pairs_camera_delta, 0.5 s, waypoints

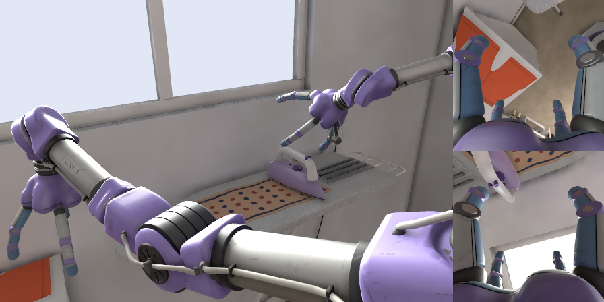R 258 -95 1092, -42 28 86, -67 -74 -9, 195, tips 0 -110 179, 109 0 179, 0 109 179, -109 0 179. L -374 204 752, -1 91 41, 88 -18 43, 195, tips 0 110 179, 110 0 179, 0 -110 179, -110 0 179. Camera 1491, -4 -93 -36

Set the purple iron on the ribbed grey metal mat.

R: position x=-1 y=+18 z=-7 rotation rx=-5.5 ry=-2.5 rz=-2.8 thumb thumb_x=+0 thumb_y=+0 thumb_z=+0 index index_x=+0 index_y=+0 index_z=+0 middle middle_x=+0 middle_y=+0 middle_z=+0 ring ring_x=+0 ring_y=+0 ring_z=+0 | L: position x=+0 y=+0 z=+0
